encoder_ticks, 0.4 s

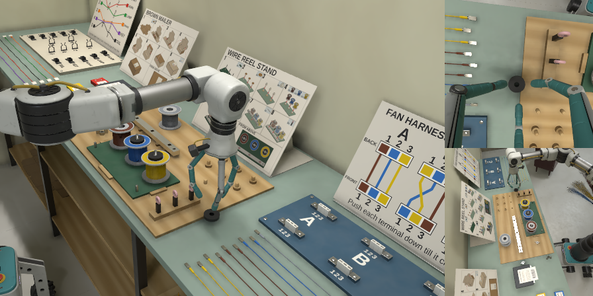R joints 104 52 -98 67 99 -92 -62, 671 -477 67, -6 6 -100, 22 97 5, 52, tips 0 -32 199, 29 16 200, -28 16 200. Torso joints 268. Base. Camera 295 -1312 747, 37 78 -50, 91 -40 5
3227,2636,934,2806,3174,1001,1338,52,0,-32,199,29,16,200,-28,16,200,268,0,0,2048

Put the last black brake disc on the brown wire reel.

3220,2635,934,2799,3169,1010,1331,52,0,-32,199,28,17,200,-28,16,200,268,0,0,2048
